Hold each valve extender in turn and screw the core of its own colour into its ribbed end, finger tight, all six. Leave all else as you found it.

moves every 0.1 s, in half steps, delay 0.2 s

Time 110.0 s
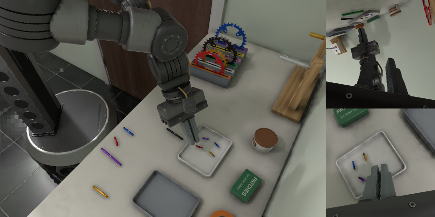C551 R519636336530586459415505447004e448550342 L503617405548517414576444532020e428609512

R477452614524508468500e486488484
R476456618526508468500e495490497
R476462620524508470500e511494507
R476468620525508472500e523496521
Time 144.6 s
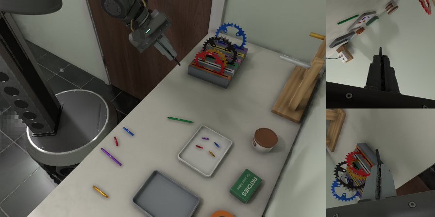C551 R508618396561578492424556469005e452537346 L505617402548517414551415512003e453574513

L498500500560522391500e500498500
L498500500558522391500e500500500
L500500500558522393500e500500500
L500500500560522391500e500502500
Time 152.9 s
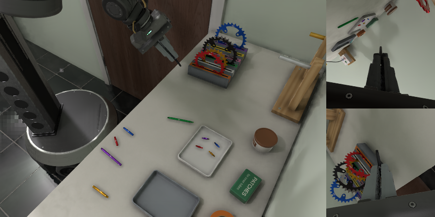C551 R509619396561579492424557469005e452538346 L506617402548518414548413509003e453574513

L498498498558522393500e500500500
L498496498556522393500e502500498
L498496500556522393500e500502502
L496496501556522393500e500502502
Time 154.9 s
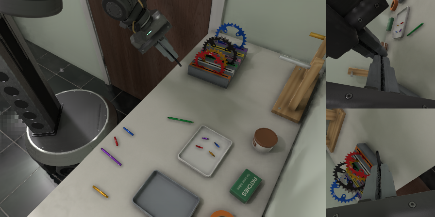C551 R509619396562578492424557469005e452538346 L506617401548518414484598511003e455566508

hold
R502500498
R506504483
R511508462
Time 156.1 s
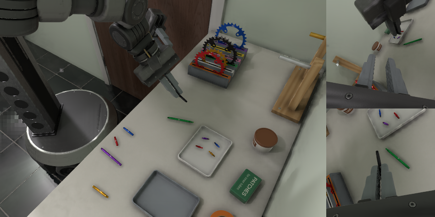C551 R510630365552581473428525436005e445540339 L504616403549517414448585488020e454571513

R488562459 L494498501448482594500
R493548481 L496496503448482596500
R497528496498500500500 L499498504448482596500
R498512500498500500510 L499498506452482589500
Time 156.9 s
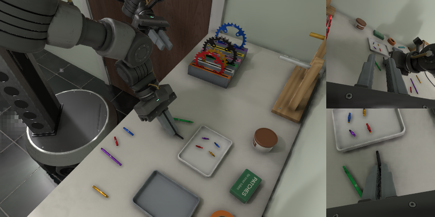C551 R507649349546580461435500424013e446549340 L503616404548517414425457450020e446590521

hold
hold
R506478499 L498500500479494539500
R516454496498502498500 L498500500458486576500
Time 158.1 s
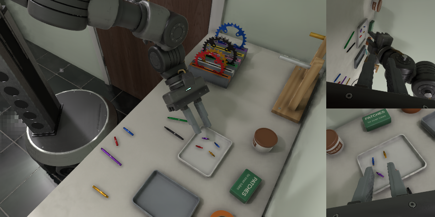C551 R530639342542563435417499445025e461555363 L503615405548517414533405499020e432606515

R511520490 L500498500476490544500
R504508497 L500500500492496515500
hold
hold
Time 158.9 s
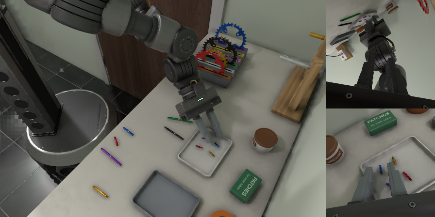C551 R535644339542560432415500447025e462560368 L503615405548517414568430524020e427608511

R505508495
R502504498
R500504500
hold
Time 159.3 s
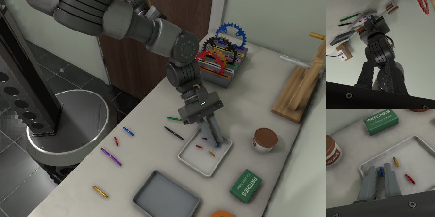C551 R537646338542560432415500447014e462563370 L503616405548517414568430524020e427608511

hold
hold
R498500500500500500487
hold
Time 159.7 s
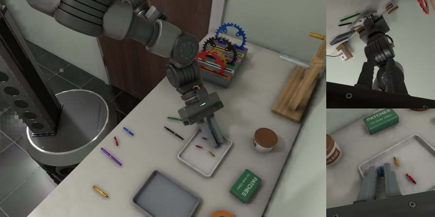C551 R537647338542560432415500447014e462563370 L503616405548517414568430524020e427608511

hold
hold
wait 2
R495474509 L500502502490496517500e500502502
R491450519500496502500 L503506504481494535500e502502502
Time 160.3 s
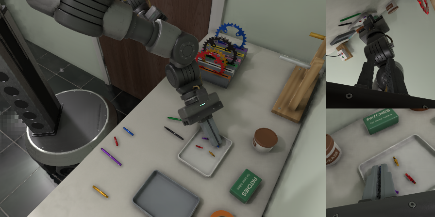C551 R537647338542560432415500447004e462563370 L503616405548517414568430524020e427608511

R483434537505478520500 L503506504477492541500e500500502
R475438550508458541500 L501502504479492537500e502498502
R471444554512436555500 L498500502487494524500
R469458555514422561500
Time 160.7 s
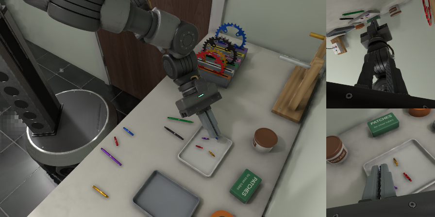C551 R534638343543565438421494439004e461550361 L504617405548517414580451535020e428608512

R471466550518412558500 L500500498
R475470550521406552500e460454443
R476472550522400541500
R476474550524396531500
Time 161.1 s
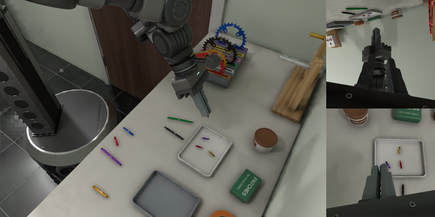C551 R528629354538587468472478406004e454536349 L503617405548517414582458538020e428609511

R476476548527396521500
R476478548528396512500
R476478550531396504500
R476478550536396495500
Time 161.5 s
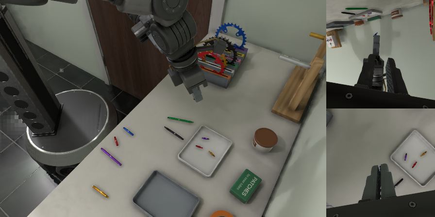C551 R523625362529596504537492407004e449532343 L503617405548517414582458538020e428609511

R476480550539398487500
R475480552543400478500
R475482554546406469500
R473482556551412463500
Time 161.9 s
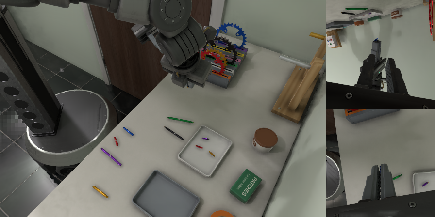C551 R517620374511588547593507465004e449533343 L503617405548517414582458538020e428609511

R470482561555418456500
R466482563554428454500
R463484572547446459500
R464486576534464469500
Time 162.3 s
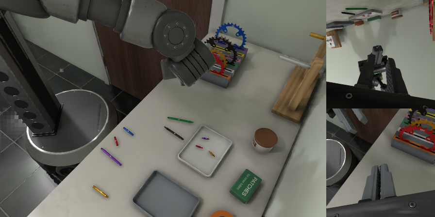C551 R512617384496568574597487518004e451538345 L503617405548517414582458538020e428609511

R470492565520482483500
R478498549
R490500528
hold
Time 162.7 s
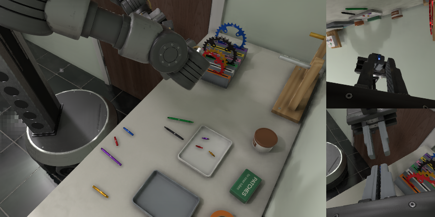C551 R505615398485549586583459538004e450544344 L503617405548517414582458538020e428609511

hold
hold
L503502495500500500493
L507502489
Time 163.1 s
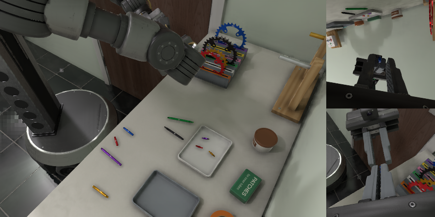C551 R504615401485548586583458538004e449544343 L503617405548517414582458538020e428609511

L506502487
L505502489e514486496
L503502494e514488502
Le513490504
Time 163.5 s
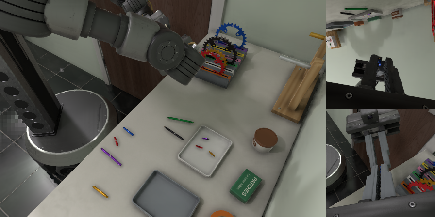C551 R504615401485548586583458538004e449544343 L504617403548517414582458538013e428607510

L500500500
hold
hold
L500500500500500500487
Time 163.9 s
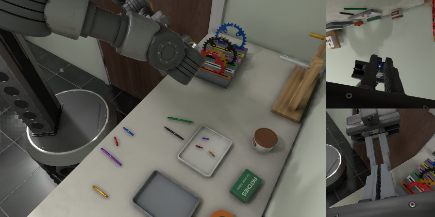C551 R504615401485548586583458538004e449544343 L505617402548517414582458538013e431605510

hold
hold
hold
hold
hold
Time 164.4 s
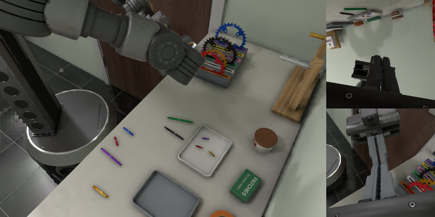C551 R504615401485548586583458538004e449544343 L505618402548517414582458538003e431605510

R500500500500500500510
hold
hold
hold
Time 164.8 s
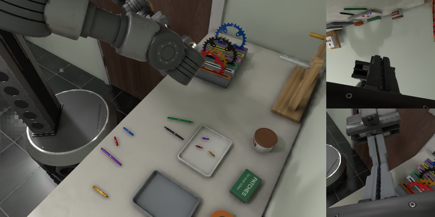C551 R504615401485548586583458537005e449544343 L505618402548517414582458538003e431605510

R498496488
R497490464
R490492441491510509500
R478502428475526526500
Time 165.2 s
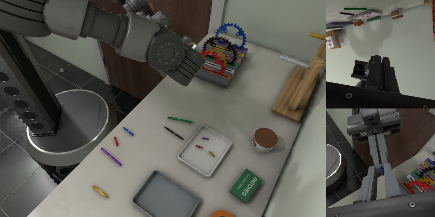C551 R504614398485548586583458538014e449544342 L505618403548517414582458538003e431605510

R468510428463546541510 L498498498489498520500
R465514436454562551500 L498494498469490555500e495504497
R467518448453574553500e443474451 L498494498455484583500e500502500
R467520454454580549500e444490457 L498494500448480596500e505498505
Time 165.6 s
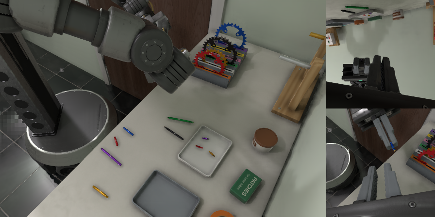C551 R499616383495565576598489516024e440535334 L505617402548517414587477544003e430606509

R470520456458584544500 L500496500445480602500e503498504
R470520458459590538500 L500498500442478607500e500498500
R471522462464594531500 L500498500442478605500e500500500
R471524464467600523500 L498498500442480605500e500500500
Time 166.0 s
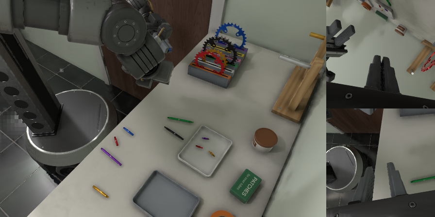C551 R493619375508584554592515464024e431534327 L505617402548517414574545550003e430606510

R471526464470602514500 L498498500442480605500e500502498
R471526464473602508500 L500498500444480605500e500500500
R471528464476604499500 L500498500444478605500e500500498
R471530464479602491500 L500498500443480603500e502498502
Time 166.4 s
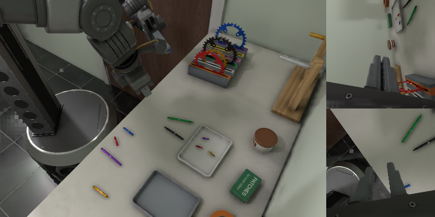C551 R487625367522595522543510410024e424534322 L504616402548517414511596525003e430606510

R469534462481602482500 L500500500445480598500e502498502
R466540460485602476500 L500500502450482592500e500500500
R467544462488588473500 L500500500465486567500e498502498
R469550462491566475500e526546515 L500500500482494533500
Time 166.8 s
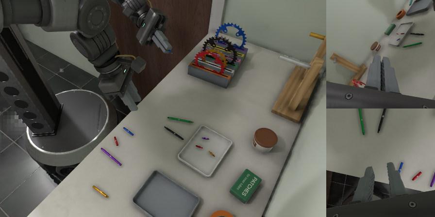C551 R480632358534592483463497407024e428537325 L505616402548517414437575480003e430605510

R475554465494542483500
R484550474497520490500
R492534485
R497516494
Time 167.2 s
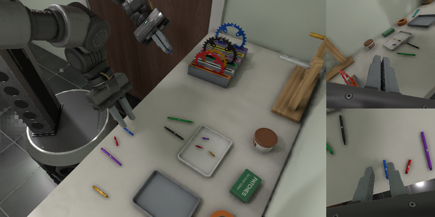C551 R475643351538587467434500425024e431545327 L505616402548518414428564473003e430606510

hold
hold
hold
R502504500500500500489
R504510497
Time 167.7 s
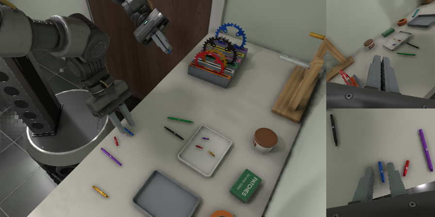C551 R474645351538586467434500425024e430546327 L505616402548517414428564473003e430606510

R506514497
R506514497
R504512497
R502508500
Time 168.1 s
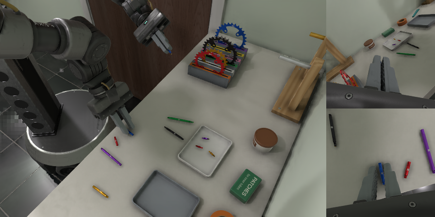C551 R475647350538586467434500425013e430547327 L505616402548518414428564473003e430606510

R500504500
R498502502
hold
hold
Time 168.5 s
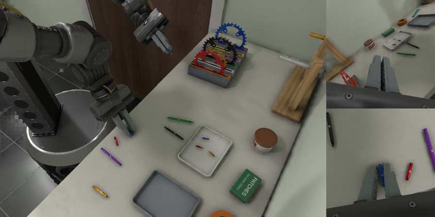C551 R476649350538586467434500425013e431548327 L505616402548518414428564473003e430606510

R500500500
R500500500500500500487
hold
hold
hold
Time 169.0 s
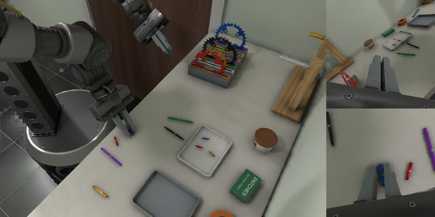C551 R476649350538586467434500425008e431548327 L505616402548518414428564473003e430606510

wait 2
R507474505
R516448514501496504500
R530434526502470514500
R541434537503438524500
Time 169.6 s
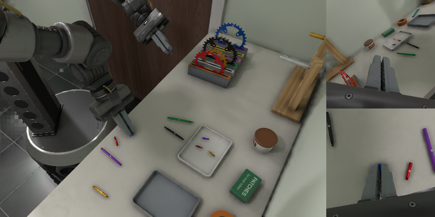C551 R476646351538586467434500425005e431546327 L505616402548518414428564473003e430606510

R546444540504412528500e477462483
R544456540507398525500e477468483
R541464537509392519500e480478487
R539468537512390511500e489484493
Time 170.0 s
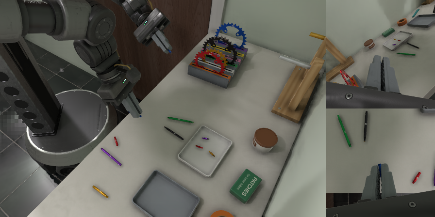C551 R483634357535592482467494406005e429540325 L505616402548517414428564473003e430606510

R539472537512388502500
R537474537516388496500
R537476537516390488500
R536476540519390479500
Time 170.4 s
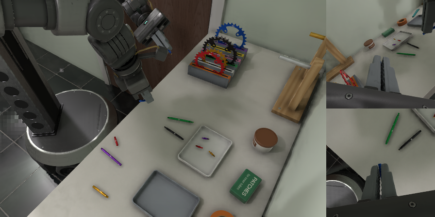C551 R492627366526595517552501415005e427536324 L505616402548518414428564473003e430605509

R536478542522394471500e534498524
R536480544525396464500e544496530
R536480545529402458500
R537480549530408454500 L500498500
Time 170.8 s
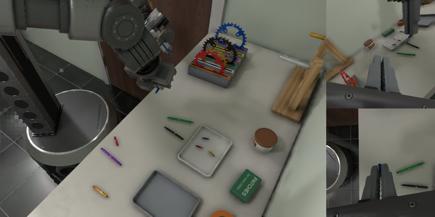C551 R499623373516588544594499467005e432536327 L505616402548518414428564473003e430606509

R536484556528424456500
R533484562523440463500
R521490562515466476500
R509496551
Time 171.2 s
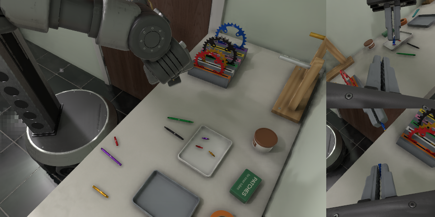C551 R508619385503571570589466531005e445538338 L505616402548518414428564473003e430606509

R500500530
R497500510500500500500
hold
hold
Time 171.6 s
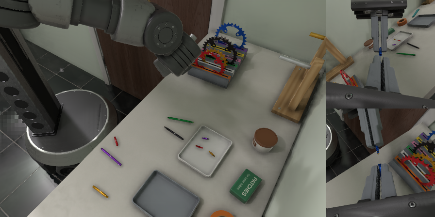C551 R510618393501568573583458538005e447539340 L505616402548517414428564473003e430606509

hold
R498498502
R499498506
R497500508
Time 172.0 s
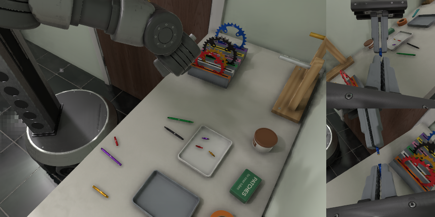C551 R509618393501568573583458538005e447539340 L505616402548518414428564473003e430606509

R497500508
R497500508
R497500508
R497500508
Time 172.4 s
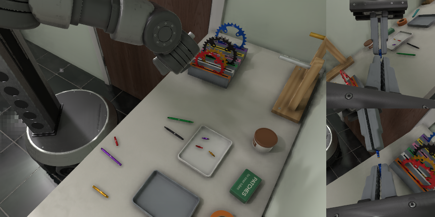C551 R509618395501568573583458538005e446539340 L505616402548518414428564473003e430606509

R495498509
R495498507
R497498506
R497498506
